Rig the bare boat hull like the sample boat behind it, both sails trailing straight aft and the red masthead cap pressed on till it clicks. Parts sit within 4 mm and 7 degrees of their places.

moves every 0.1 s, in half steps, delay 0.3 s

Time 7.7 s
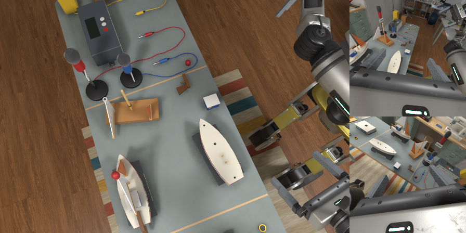C570 R559678395436555447424456547110e617710452 L562673274452538579587505550111e621715217

hold
B504500494
B515500481
B528499463
B539498449
R498502501 L497502502 B545498441
B545498441
L498500501 B539498447
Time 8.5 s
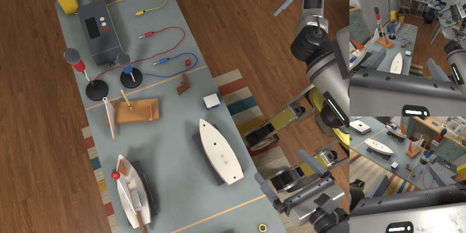C570 R556678398431555453429456555110e619710449 L547672278460538584591505541111e599715215

B529498460
B516499478
hold
R502498499 L505498497
hold
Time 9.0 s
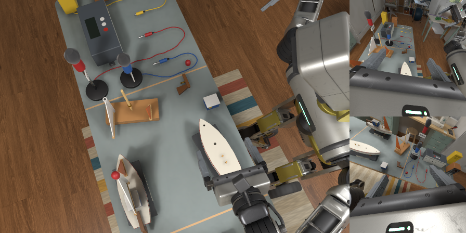C570 R550678404424555466439456566110e622711443 L521673288476538589597504524111e562715217

hold
hold
hold
R481518495501496497460
R460540487501490495460
R447556480501478490460
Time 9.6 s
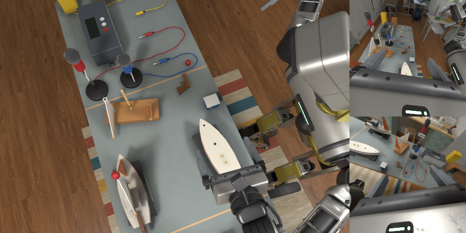C570 R551678404424555466439456566110e622710444 L522673287475538589597505525111e563715217

R443564478502470487462
R440568477503466485500
R440568477504466484500
R443568478504466484500
R443570478504466484500
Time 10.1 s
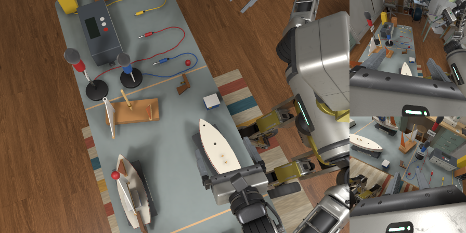C570 R538691400436561453425461553032e613712447 L522673287475538589597505525111e563715217

R443570478503466485500
R444570480503466485500
R447570480504468484500
R447572480504468484500
R447572480504466486500
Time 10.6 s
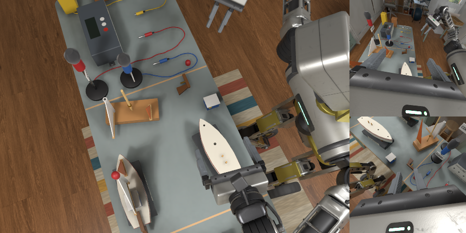C570 R522710393465571439406474523032e597707451 L522673287475538589597505525111e563715217

R448572479504466486500
R453574479503466485500
R455574478504466484500
R460574479504468484500
R467572480504470486500
